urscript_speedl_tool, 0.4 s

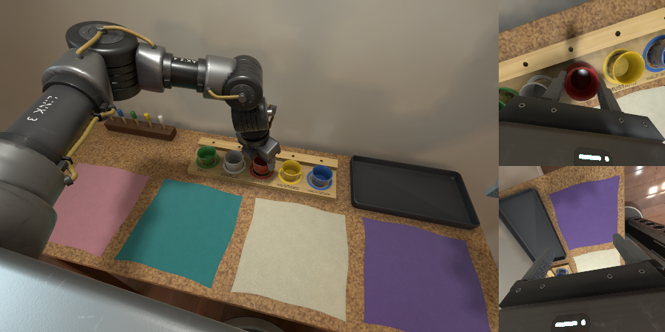R 412 353 171, 0 100 0, -26 0 -96, 110. L 39 537 456, 18 97 19, 73 0 -68, 56. Base. Head 16 51. Camera 1446, 0 78 63, 100 0 0

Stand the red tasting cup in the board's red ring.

speedl(in_tool([0.000, 0.000, 0.000, 0.00, 0.00, 0.00]), a=5) # right
rq_move(0) # right
speedl(in_tool([-0.008, 0.002, 0.027, 0.00, 0.00, 0.00]), a=5) # left
rq_move(134) # left
set_base([0.000, 0.000, 0.000])
set_head([0.00, 0.00])
